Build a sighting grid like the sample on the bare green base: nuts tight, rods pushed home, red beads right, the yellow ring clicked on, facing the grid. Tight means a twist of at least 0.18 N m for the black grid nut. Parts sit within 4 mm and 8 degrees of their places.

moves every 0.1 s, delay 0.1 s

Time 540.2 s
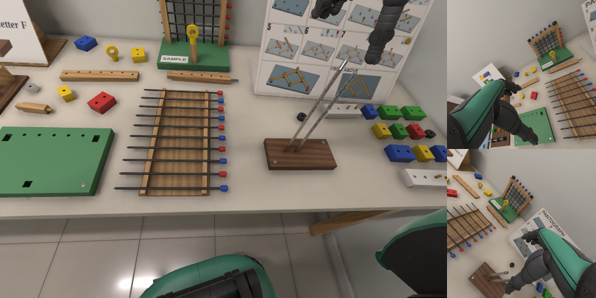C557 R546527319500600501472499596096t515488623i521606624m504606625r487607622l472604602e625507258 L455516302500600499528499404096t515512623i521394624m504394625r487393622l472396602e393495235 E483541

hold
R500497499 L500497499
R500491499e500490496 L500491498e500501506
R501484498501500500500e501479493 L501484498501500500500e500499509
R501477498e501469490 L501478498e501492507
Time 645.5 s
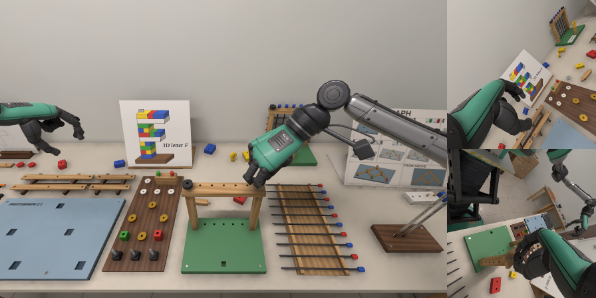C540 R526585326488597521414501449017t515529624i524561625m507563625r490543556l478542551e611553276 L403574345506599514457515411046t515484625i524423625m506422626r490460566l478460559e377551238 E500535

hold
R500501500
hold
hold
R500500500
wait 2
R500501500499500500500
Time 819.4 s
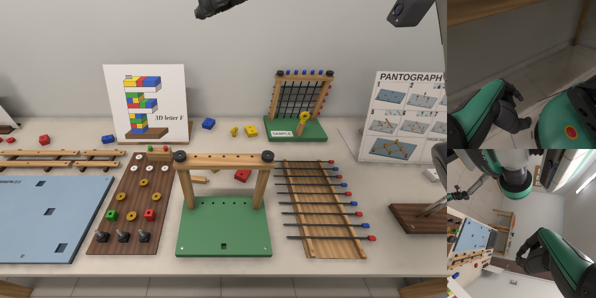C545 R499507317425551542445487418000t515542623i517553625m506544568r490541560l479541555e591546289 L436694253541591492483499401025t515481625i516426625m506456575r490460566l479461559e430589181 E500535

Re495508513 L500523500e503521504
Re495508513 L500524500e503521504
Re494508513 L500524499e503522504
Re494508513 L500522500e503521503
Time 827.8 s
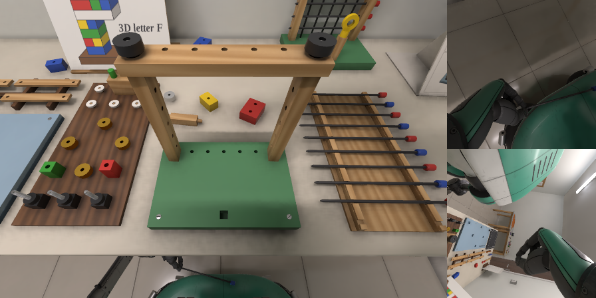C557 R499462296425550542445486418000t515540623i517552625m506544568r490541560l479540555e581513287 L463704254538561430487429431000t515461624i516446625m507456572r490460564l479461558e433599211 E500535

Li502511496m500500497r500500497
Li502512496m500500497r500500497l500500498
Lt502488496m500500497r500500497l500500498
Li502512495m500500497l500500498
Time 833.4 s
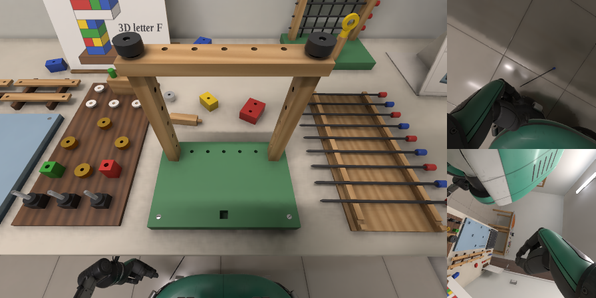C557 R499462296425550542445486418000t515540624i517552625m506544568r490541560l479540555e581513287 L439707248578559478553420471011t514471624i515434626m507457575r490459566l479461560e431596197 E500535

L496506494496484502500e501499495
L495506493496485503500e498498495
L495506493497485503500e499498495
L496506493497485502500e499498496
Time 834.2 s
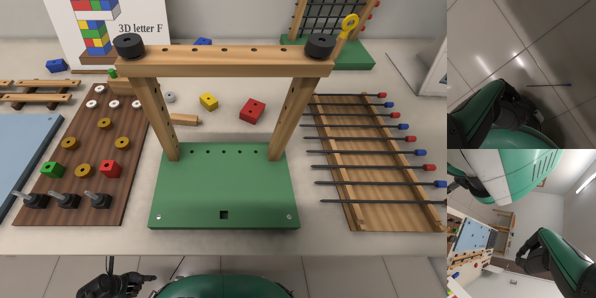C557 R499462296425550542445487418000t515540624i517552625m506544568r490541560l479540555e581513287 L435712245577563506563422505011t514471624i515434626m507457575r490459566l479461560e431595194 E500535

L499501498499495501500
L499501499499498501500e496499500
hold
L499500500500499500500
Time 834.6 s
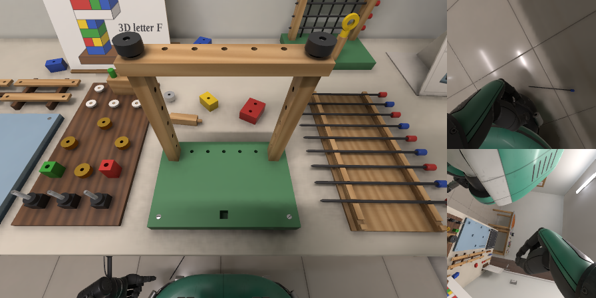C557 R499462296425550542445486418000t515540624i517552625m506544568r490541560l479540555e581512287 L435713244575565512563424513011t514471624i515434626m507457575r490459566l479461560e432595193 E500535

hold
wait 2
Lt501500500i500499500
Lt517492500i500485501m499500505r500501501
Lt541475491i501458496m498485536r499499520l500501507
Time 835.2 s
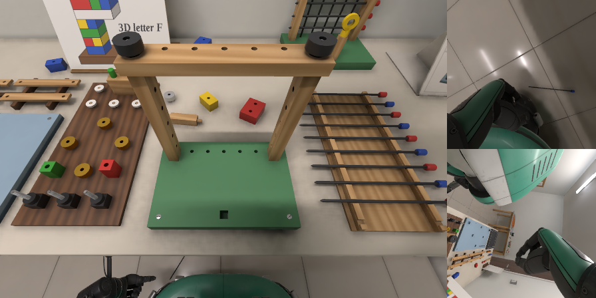C557 R499462296425550542445486418000t515540624i517552625m506544568r490541560l479540555e581512287 L435713244575565512563424513011t515471624i515434626m507457575r490459566l479461560e431595193 E500535

Lt550457475i505438483m495439551r495469550l496489532
Lt535444460i507441474m497397524r493416544l486452543
Lt505446457i509462475m500408497r493398511l480421521
Lt488463471i508483485r496423482l483427495
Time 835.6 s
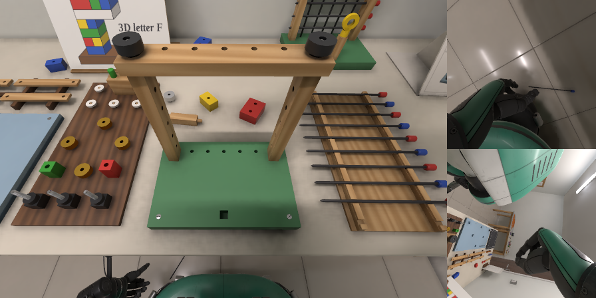C557 R499462296425550542445486418000t515540624i517552625m506544568r490541560l479540555e581512287 L435713244575565512563424513029t568433603i519375613m502403627r486433616l476452591e431595193 E500535

Lt488483486i505494494m502485489l491459482
Lt492495497m501492493r500492492l501489492
Lt497499500i501497496m500494494r500497498l501496496 B500500499
Li501497496 B498501494
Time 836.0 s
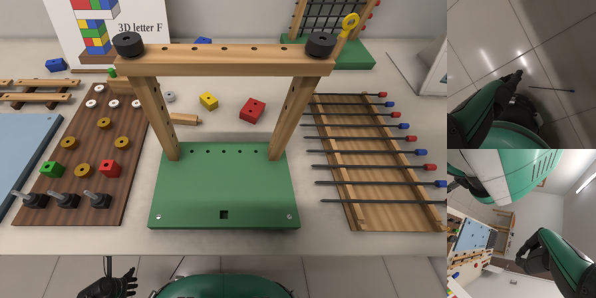C557 R499462296425550542445486418000t515540624i517552625m506544568r490541560l479540555e581512287 L435713244575565512563424513028t557397574i526358599m504350606r482357598l458380588e431595193 E500535

Li501499498m500500499 B495503485
Lm500501500r500500499l500499499 B491506474
Lm500501500r500499498 B488508464
Lm500501500 B485511454
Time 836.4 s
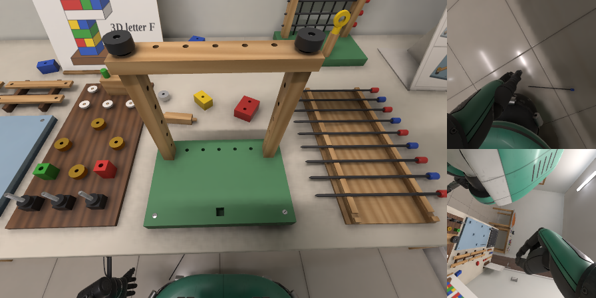C557 R499462296425551542445486418000t515540624i517552625m506544568r490541560l479540555e581512287 L434713243575565512563424513029t556397575i527356596m504350606r482355598l460378585e431595193 E500535

Lm500496494r500499498 B483513445
Lr500498497 B481515437
B478516431
Lr500497497 B476517425
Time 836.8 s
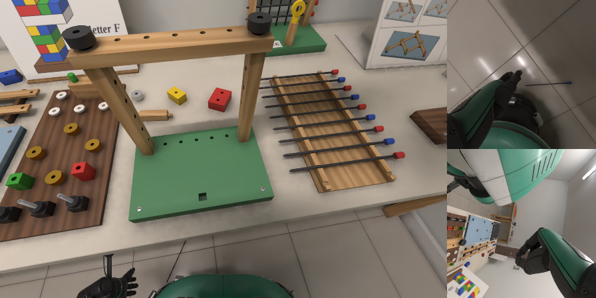C557 R499462296425550542445486418000t515540624i517552625m506544568r490541560l479540555e581512287 L435713244575565512563424513028t556397575i527356596m504351607r483357601l460377585e431595193 E500535

Rt500502499 B475519420
Lr500497497 B475520417
Lr500498497 B474520415
B474520415
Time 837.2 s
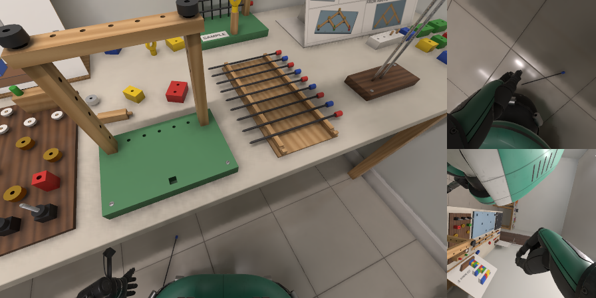C557 R499462296424550542445486418000t514540624i517552625m506544568r490541560l479540555e581512287 L434713244575565512563424513028t556397575i527356596m504350606r483355598l460377585e431595193 E500535

Lm500501500 B474520416
Lm500497496r500499498 B474520418
Rt501503499 Lr500499498 B475518421
B477517426
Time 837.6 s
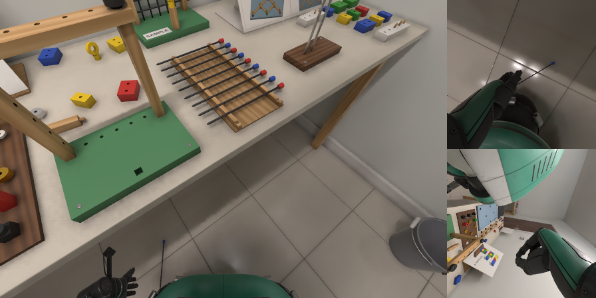C557 R499462296424550542445486418000t514540624i517551625m506544568r490541560l479540555e581512287 L434713244575565512563424513027t556397575i527356596m504352609r483356599l460377585e431595193 E500535

B479515433
B481514440
B484512448
B487510457
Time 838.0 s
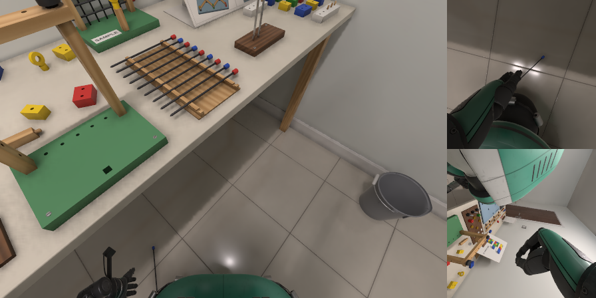C557 R499462296425550542445486418000t515540623i517552625m506544568r490541560l479540555e581512287 L435713244575565512563424513028t556397575i527356596m504350607r483358601l460377585e431595193 E500535

B489507468
B492505478
B496502488
hold
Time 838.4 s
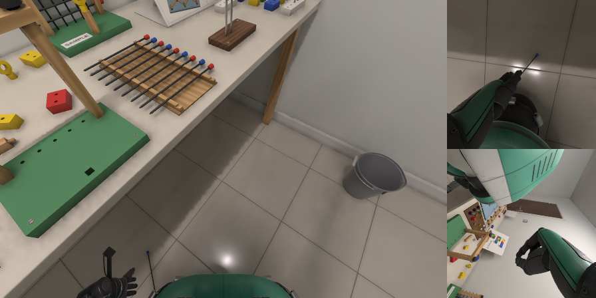C557 R499462296425550542445486418000t515540623i517552625m506544568r490541560l479540555e581512287 L435713244575565512563424513028t556397575i527356596m504350607r483358601l460377585e431595193 E500535

hold
hold
hold
hold
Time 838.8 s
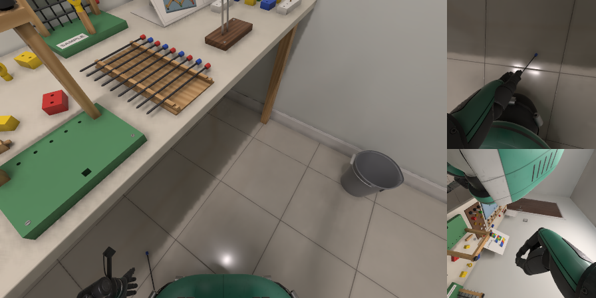C557 R499462296425550542445486418000t515540623i517552625m506544568r490541560l479540555e581512287 L435713244575565512563424513028t556397575i527356596m504350607r483358601l460377585e431595193 E500535

hold
hold
R500501500 L500501499
R500508502e486514509 L500507497e504507500
R500517504499500500500e475529516 L500516496499500500500e508517499
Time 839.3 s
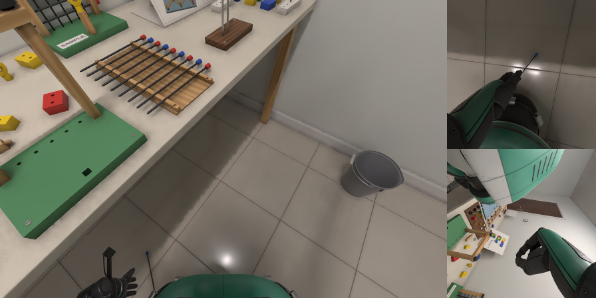C557 R499462296425550542445487418000t515540623i517552625m506544568r490541560l479540555e581512287 L435714243575565512563424513028t556397575i527356596m504350606r483358601l460377585e431595193 E500535

R499527506e472538520 L500524496e509526499
R499528504e477536518 L500526499499500500500e508528500
R500523499e480530515 L500524501e508527500
R500516495e482522513 L500519503501500500500e508525498
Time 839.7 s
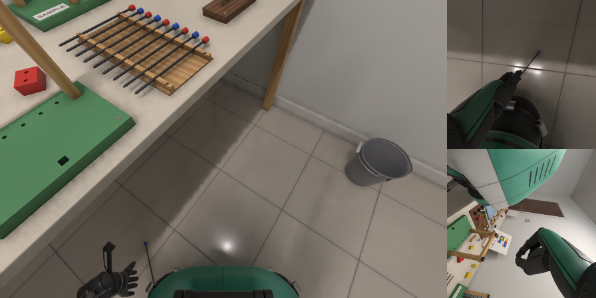C561 R499460292425551541445485418000t515540623i517552625m506544568r490541560l479540555e572513287 L435710235575565511563424515028t556397575i527356596m504350606r483358601l460377585e434590187 E500535

R500507493501500500500i500498499e485512509 L500510505502500500500e508519495
R500499493e490502504 L500502505e506509497
Re496497500 L500498503
R500498497501500500500
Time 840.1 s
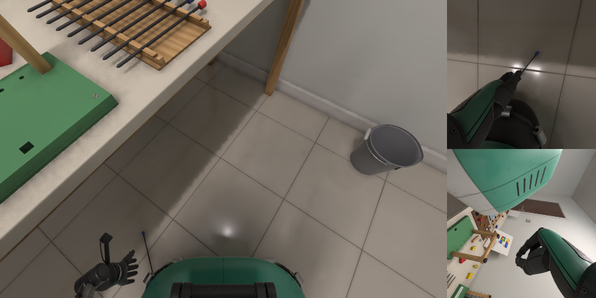C564 R499453285424551542445486418000t515540623i517552625m506544568r490541560l479540555e565509287 L435704233575565512563424513028t556397575i527356596m504350606r483358601l460377585e437588181 E500535

hold
L500501500
R500501501 Lt501502501m500497497r500498497l502501502
hold
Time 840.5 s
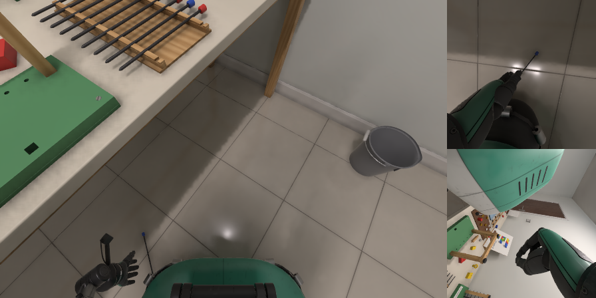C564 R499454286425550542445487418000t515540623i517552625m506544568r490541560l479540555e565510287 L435705233575565512563424513028t556397575i527356596m504350606r483358601l460377585e437589182 E500535

Lt501502501l502502503
Lt501502500m500498497r500498497l501504505
Lt501502500m500498497l501503503
Lr500498497
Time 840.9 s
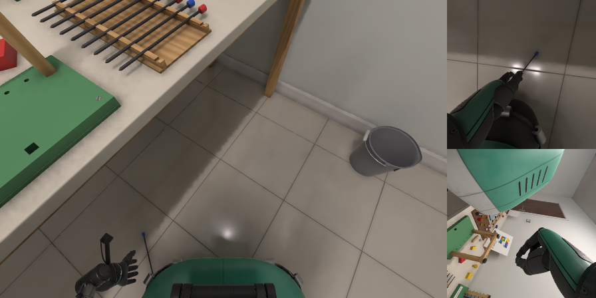C564 R499454286425550542445487417000t515540623i517552625m506544568r490541560l479540555e565510287 L435705234575565512563424513032t557399576i527356596m504348604r483359602l462380589e437589182 E500535

Lt501502499m500498497r500498497l500502501
Lt501502499l500501501
Lt501502499r500498497
Ri501497499 Lt501503499m500497497l500501502
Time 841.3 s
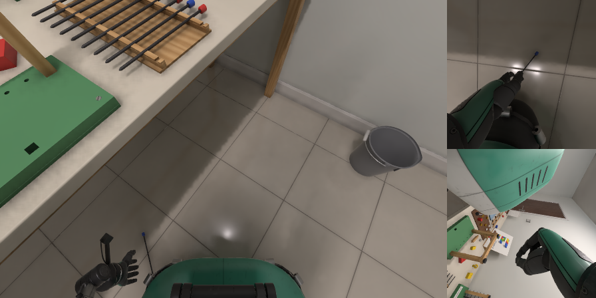C564 R499454286425550542445487417000t515540623i517552625m506544568r490541560l479540555e565510287 L435705234575565512563424513033t557401575i527356596m504350606r484360603l463382591e437589182 E500535

Lr499498498l500501501
Lt503503499
Ri500497499 Lt506504500m500498497
L501504502501500501500t508505500m500498497r500498498
